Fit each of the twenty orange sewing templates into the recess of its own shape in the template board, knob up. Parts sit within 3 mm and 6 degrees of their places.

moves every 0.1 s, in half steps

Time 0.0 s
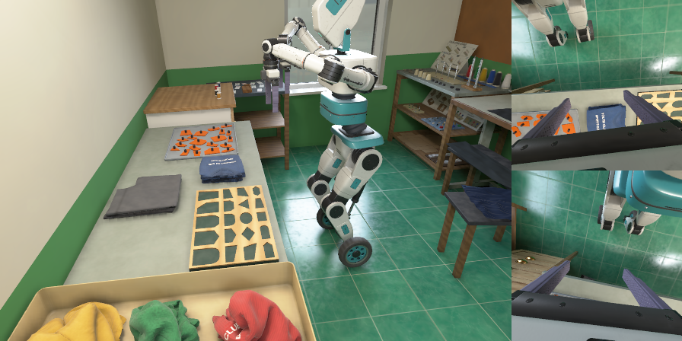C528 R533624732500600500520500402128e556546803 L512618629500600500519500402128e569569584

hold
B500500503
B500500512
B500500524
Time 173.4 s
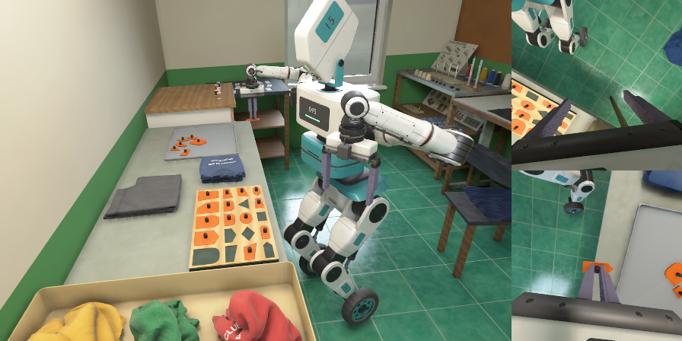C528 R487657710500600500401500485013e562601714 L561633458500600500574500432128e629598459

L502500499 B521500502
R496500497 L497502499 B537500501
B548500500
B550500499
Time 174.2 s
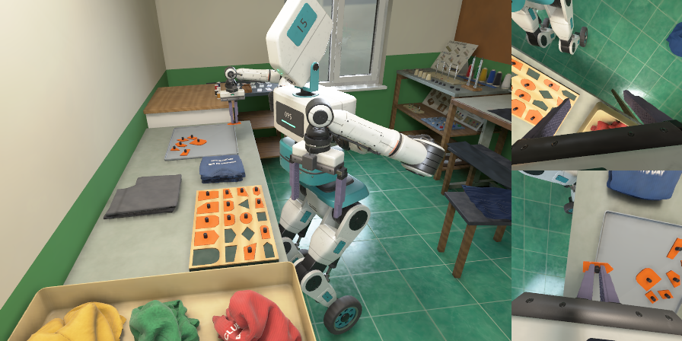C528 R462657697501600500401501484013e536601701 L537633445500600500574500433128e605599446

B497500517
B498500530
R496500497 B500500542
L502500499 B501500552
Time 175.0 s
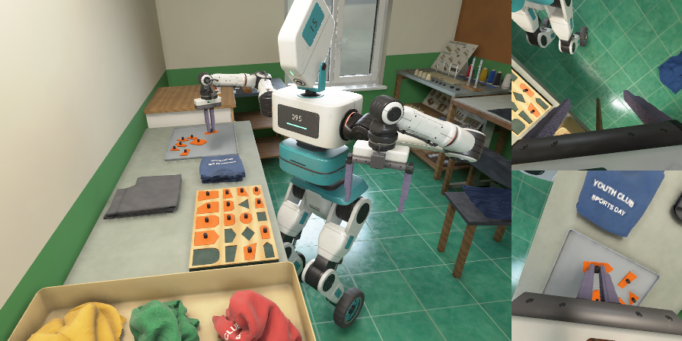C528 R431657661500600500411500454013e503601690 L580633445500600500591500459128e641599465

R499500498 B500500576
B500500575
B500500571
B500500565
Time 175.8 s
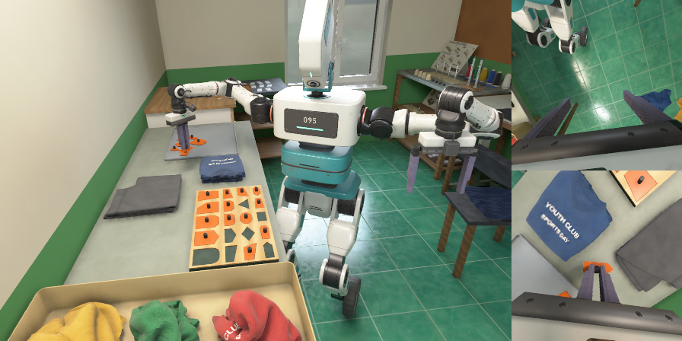C528 R410657610500600500433500426013e465601660 L626633461500600500600500493128e677599502

R501500502 L498500501 B500500514
L497500499
R501500502
hold
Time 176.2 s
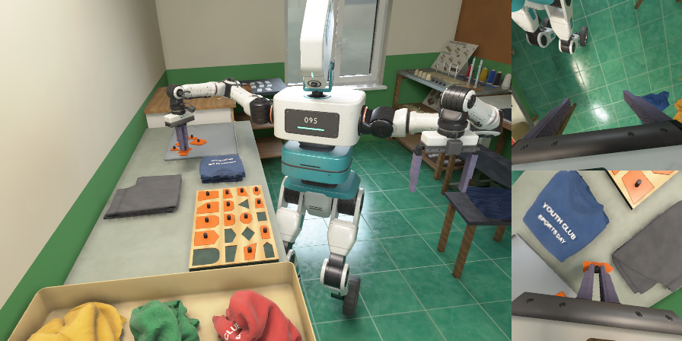C528 R409657608500600500434500425013e463601658 L627633461500600500600500495128e678599505

hold
hold
R507508488500506500500
R518518473500512500500
R533528448500524500500
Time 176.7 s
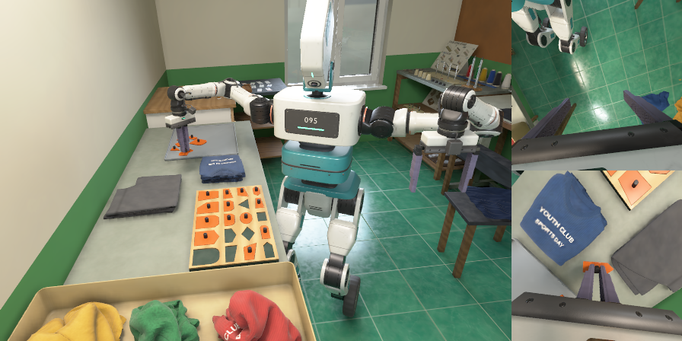C528 R411659605500600500431500428013e463601658 L627633461500600500600500495128e678599505

R547530428500534500500
R560524408500542500500e465502479
R566516398497548499500e453502468
R568506393497550499500e441502458
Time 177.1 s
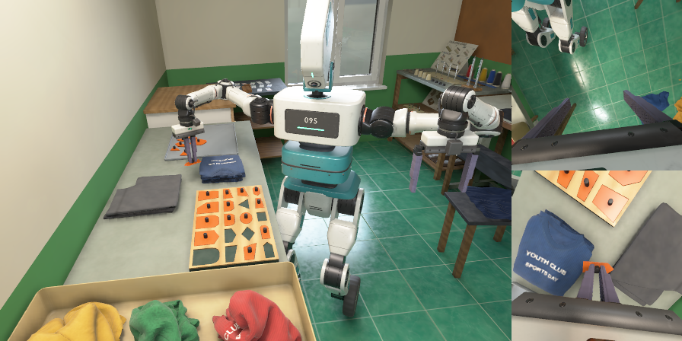C528 R423664586499600501413500452013e456601654 L627633461500600500600500495128e678599505

R570500392499550498500e427508442
R570500394499550498500
R568500393498550501500
R570502392497552499500
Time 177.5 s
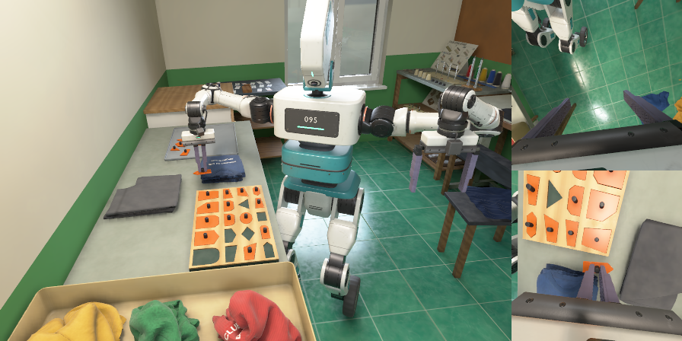C528 R438664563499600501401499487013e439603637 L627633461500600500600500495128e678598505

R570500392499552498500
R569500395499552498500
R568500393498550501500
R570500392498550501500
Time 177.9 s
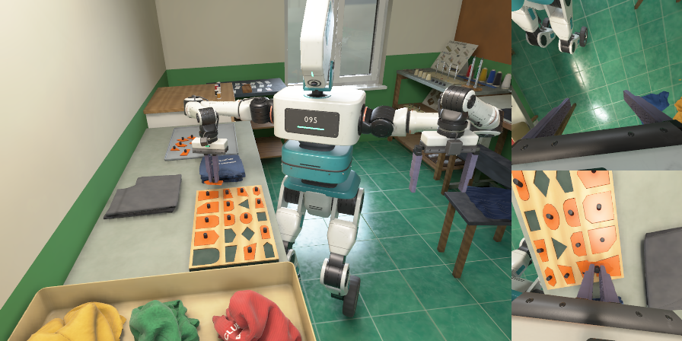C528 R453664540500600501403499524013e425610608 L627633461500600500600500495128e678598505

R570500392497552499500
R570500394499552498500
R569500395500550500500e517512358
R570500392498550501500e528498368
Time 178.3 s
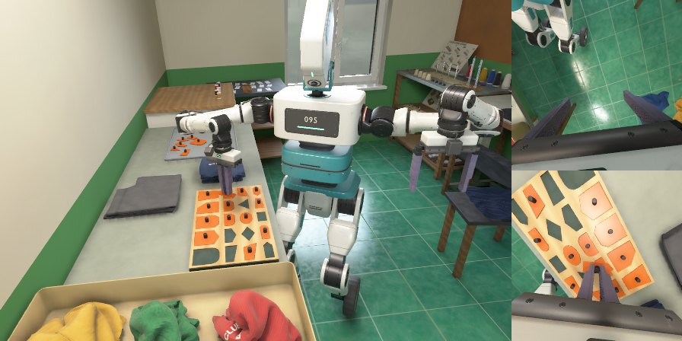C528 R468665517500600501419499559013e425615574 L627633461500600500600500495128e678598505

R570500392496550502500e536482382
R568500393497550499500e547480388
R568500393497550499500
R570506392497550499500
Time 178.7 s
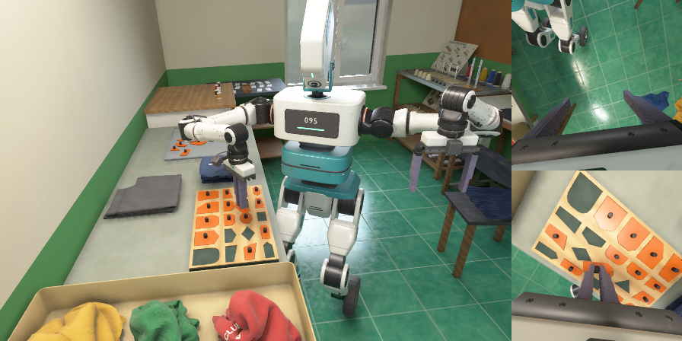C528 R483665493500600501447499585013e435612548 L627633461500600500600500495128e678599505

R568516393497550499500
R566530398497548499500
R560540406496544502500
R548544421496538502500
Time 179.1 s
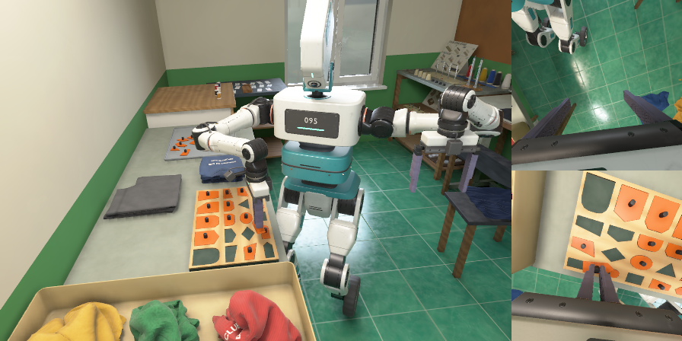C528 R497670472500600501479499598013e452613530 L627633461500600500600500495128e678599505

R536544438497530499500
R524536457497518499500
R512526474497510499500
R505514488497506499500
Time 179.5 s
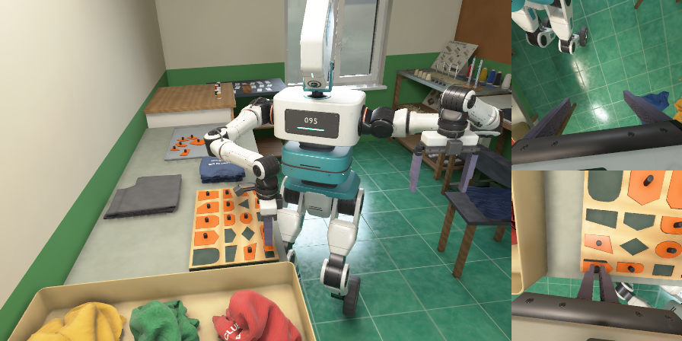C528 R503678462500600501495499600013e462616523 L627633461500600500600500495128e678599505

R501506497
hold
hold
hold
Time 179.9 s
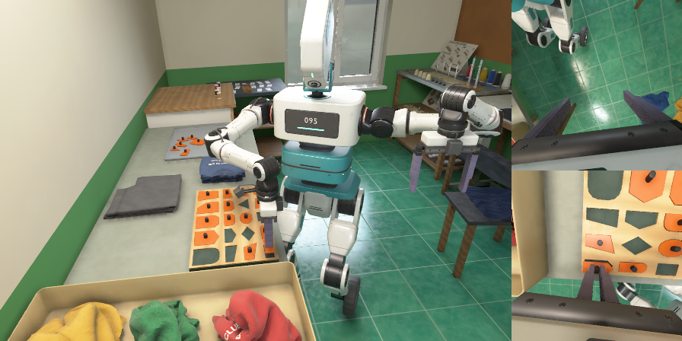C528 R504678461500600500496500600013e462617523 L627633461500600500600500495128e678599505

R500510500500498500500
R501520502500496500500
R501524502
R500522500
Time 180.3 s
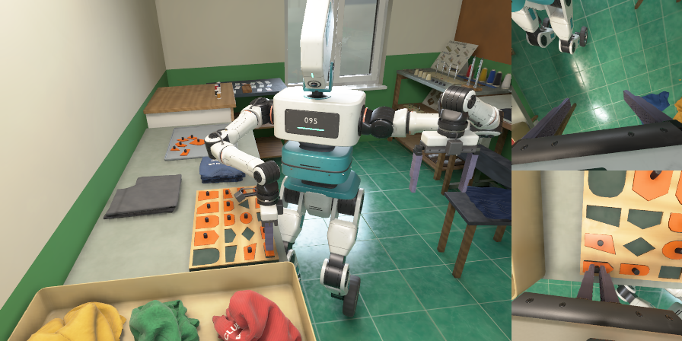C528 R504682461500600500494500600013e462618524 L627633461500600500600500495128e678599505

R500516500
R500510500
hold
R500502500
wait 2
R500502500500500500515
